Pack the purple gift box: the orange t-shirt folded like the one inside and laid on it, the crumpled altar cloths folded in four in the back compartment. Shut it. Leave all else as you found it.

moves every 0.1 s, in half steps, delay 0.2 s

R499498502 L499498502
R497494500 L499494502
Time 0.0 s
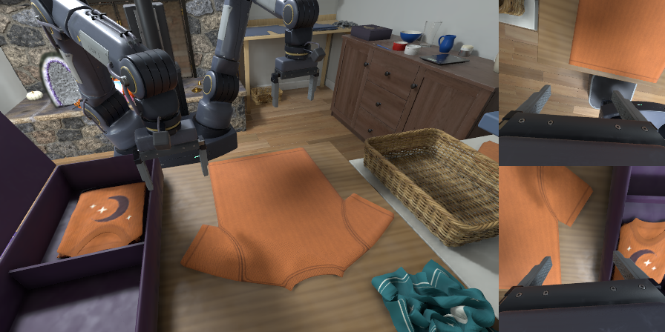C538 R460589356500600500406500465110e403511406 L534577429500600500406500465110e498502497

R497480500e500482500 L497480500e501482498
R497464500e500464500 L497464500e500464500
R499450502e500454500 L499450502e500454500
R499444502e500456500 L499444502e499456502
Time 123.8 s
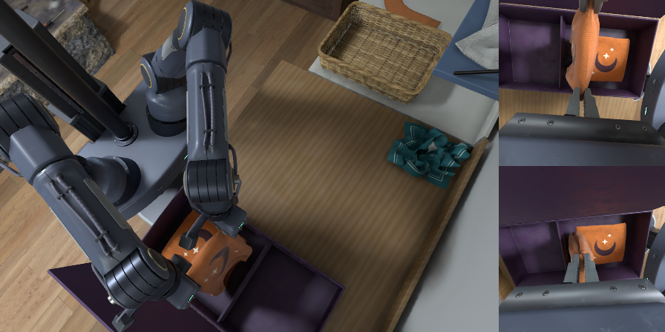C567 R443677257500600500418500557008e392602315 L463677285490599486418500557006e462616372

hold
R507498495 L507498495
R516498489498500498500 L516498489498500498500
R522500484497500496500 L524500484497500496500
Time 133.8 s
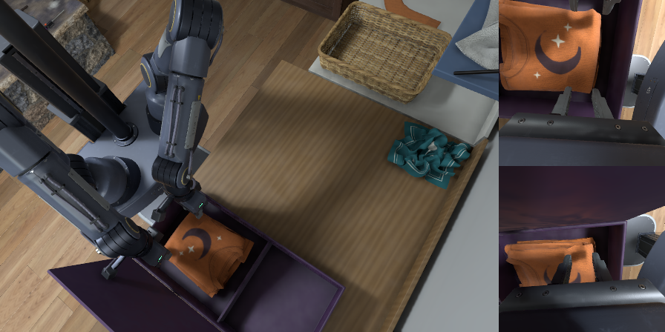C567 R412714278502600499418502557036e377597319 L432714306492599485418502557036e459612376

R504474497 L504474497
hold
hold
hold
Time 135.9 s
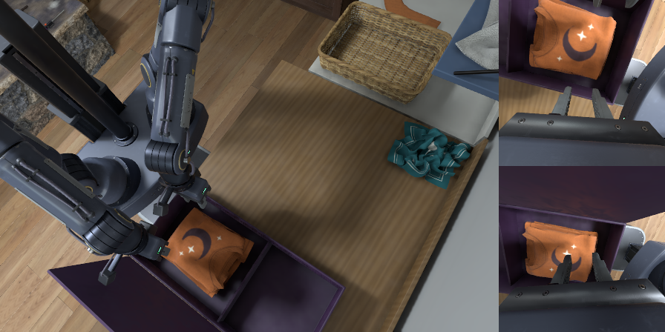C567 R417698278503600497405504531036e364595319 L440696308500599487408505539036e454606386

R515474508496472499500 L531472513503478491500
R517476507498470498500 L534476513503478491500
R517482507495468497500 L537484514501478492500
R519486507495468495500 L537492514497476494500
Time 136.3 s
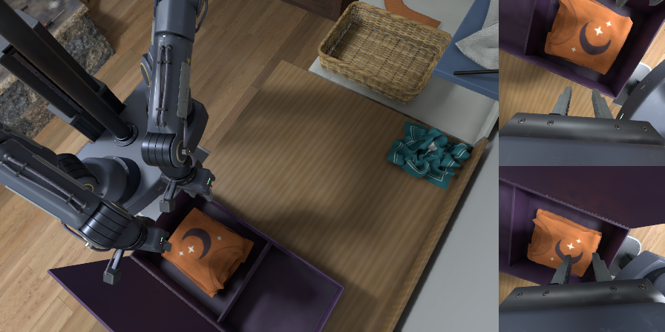C567 R420693279506600496401506511036e360594318 L447690310508599490404510524036e451604389

R522488509493466495500 L541496514493476495500
R524490510491466493500 L543498513487476496500
R526492510491464493500 L547500515485474496500
R526492510491464493500 L549498514483474497500
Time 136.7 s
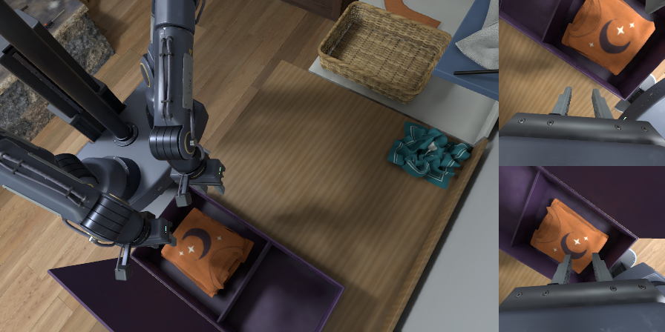C567 R425691280511599493401510486036e357594315 L456689313513598487401514507036e450603393

R530492509489464492500 L553498514483476497500
R532492511489464492500 L557500511483476497500
R536494512491464491500 L561500512485474494500
R538494510491466493500 L560500510485474494500
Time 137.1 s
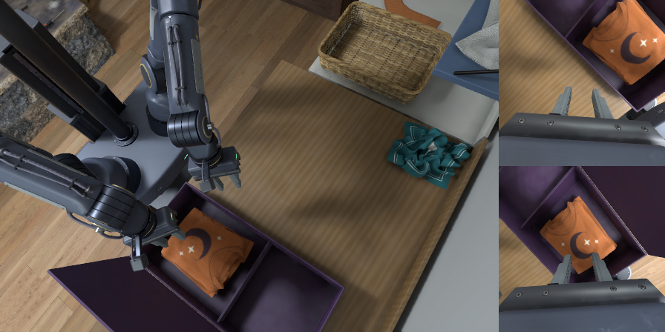C567 R431689282518598489409512460036e356595314 L467689315519596478402516487036e449602400

R538494510491464493500 L562500510483474497500
R540492512489464492500 L567500511483476497500
R543494513489464492500 L569502511483476497500
R545494513491466493500 L568502509485476496500
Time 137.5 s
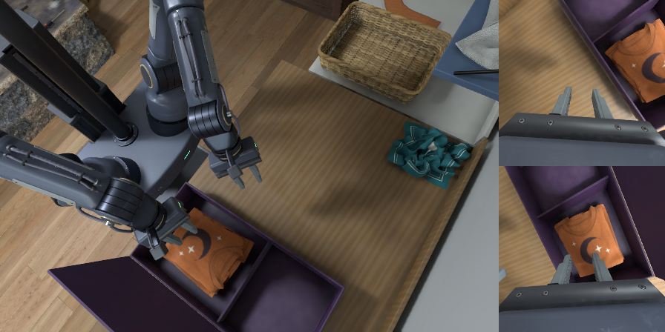C567 R440688284526596488423513437036e359595313 L480690317526592472407516467036e449602403

R544496511491466493500 L568502507485476496500
R544496511491466493500 L570502507485476494500
R545496513491468493500 L572502509485476494500
R547494513491468491500 L572502509485476496500
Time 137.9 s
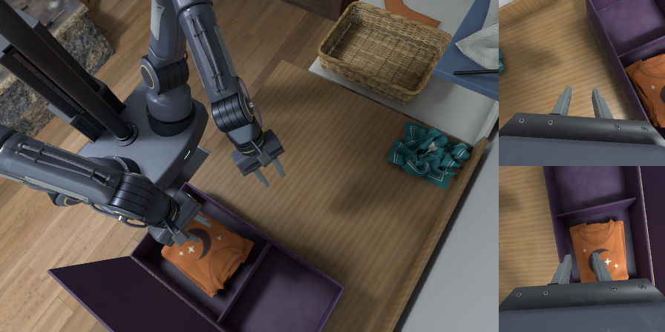C567 R450688287533594489442511419036e364595313 L495691319534588467415514450036e451602403

R547496513493468493500 L572504507485478496500
R546496511493470493500 L568504507487480496500
R546498511493470493500 L570504505487480496500e525512490
R545498513493472493500 L568504505487480496500
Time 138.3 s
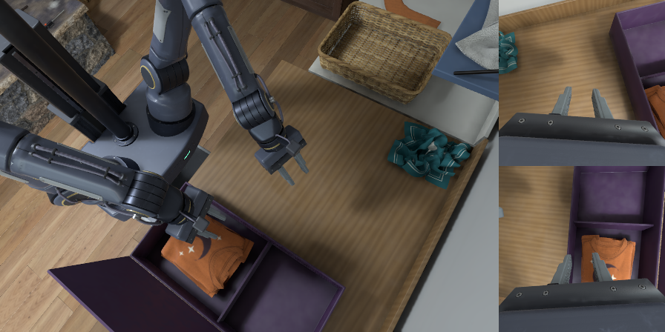C567 R460687289540591491463508408036e370596312 L511692320541584464424510435036e454604401

R540496512493474495500 L564506506488482498500
R540496512493476495500 L561504504488482498500
R538498508493478495500 L558504505489484498500
R534500509493480495500 L554504505491486497500
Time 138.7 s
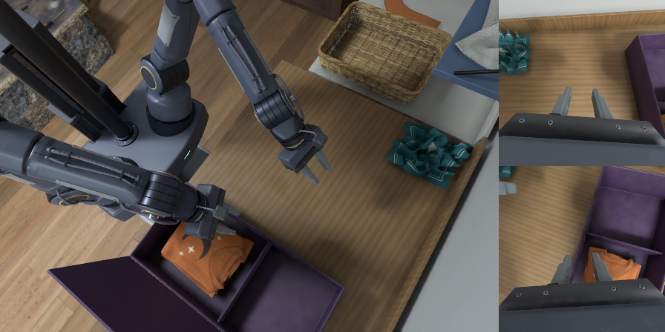C567 R469687291545589495481504402036e376597310 L525693321547580463434504425036e459607399

R532498509495482495500 L547504504491486497500
R528498508495484497500 L541502501493488497500
R515498504498490498500 L524500500495494497500
L508498501498498498500
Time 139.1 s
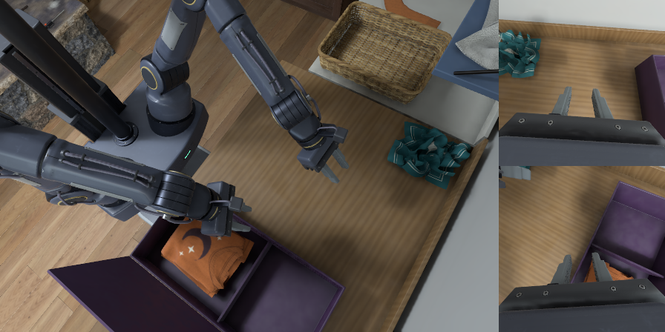C567 R477687293548588497495500400036e381598309 L536694321552577463442500419036e462609396

hold
hold
hold
hold
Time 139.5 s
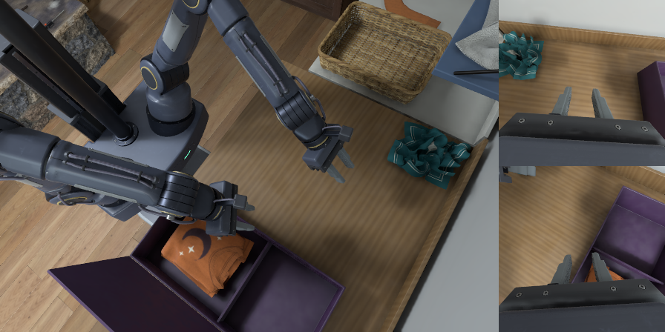C567 R477687293548588498497500400036e381599308 L537694321553576463443500418036e463610395

hold
L496498499
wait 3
B500503500
B501512500
B502526500
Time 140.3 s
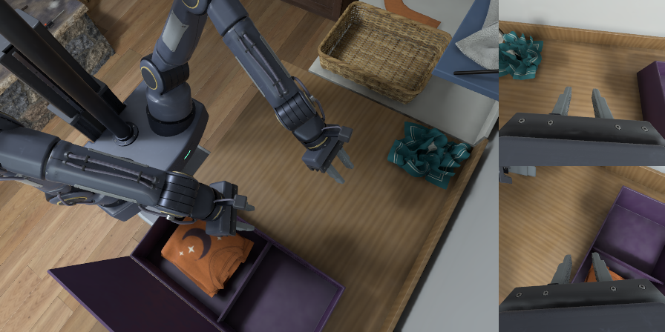C567 R477687293548588498497500400036e381599309 L537694321553576463443500418036e463609395

B503539500
B504550500
B505559500
R498498502 B505563499
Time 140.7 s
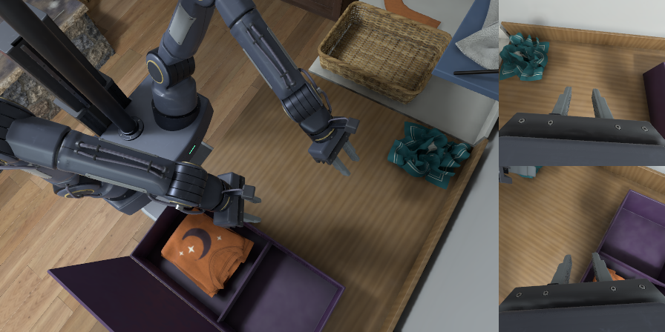C567 R485687302548588498497500400036e391599320 L544694330553576463443500418036e472610407

B505563499
B504561500
B504557500
B504549500
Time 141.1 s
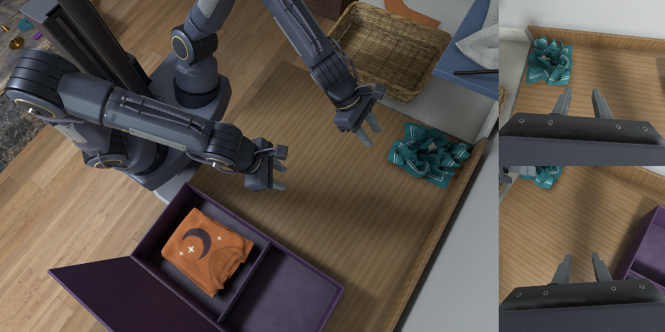C567 R501687322548588498496500400036e407598340 L561694351553576463443500418036e489609427

B503538500
B502525500
B501512500
hold
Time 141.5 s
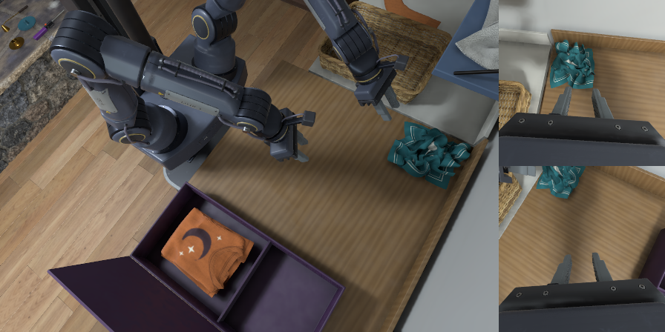C567 R514687337548588498496500400036e418598353 L573695366553576463442500418036e500609440

hold
hold
hold
hold
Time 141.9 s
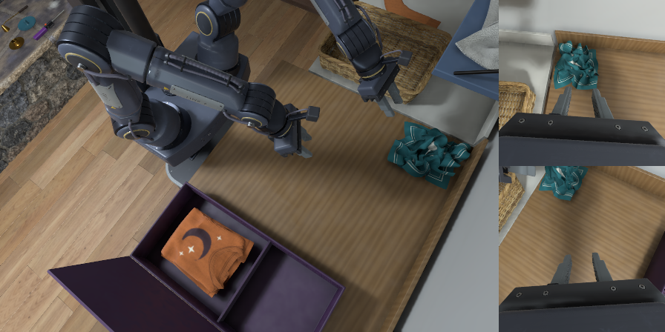C567 R514687338548588498496500400036e418598354 L574694366553576463442500418036e500609441

hold
hold
L511512508503496506497
L527528516508492513500
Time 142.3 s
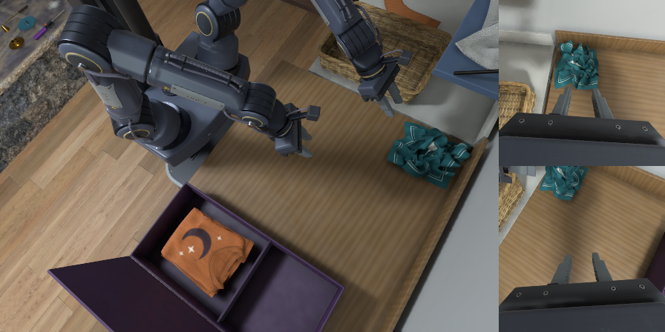C567 R514687338548588498496500400036e418598354 L574694367553576463443500418036e500610441

L540544520511490518500
L544550519511488520500
L546558521512486524500
L543562517514486524497
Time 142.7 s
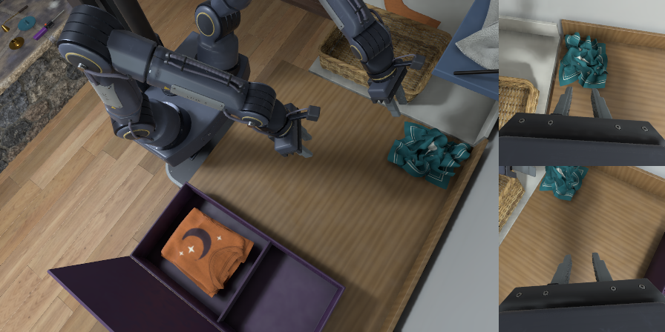C567 R514687338548588498496500400036e418598354 L582703370545585472449499414033e509617438

L543568513514486524500
L540568508514488524500
L535566506512490522500
L529562503509492519500
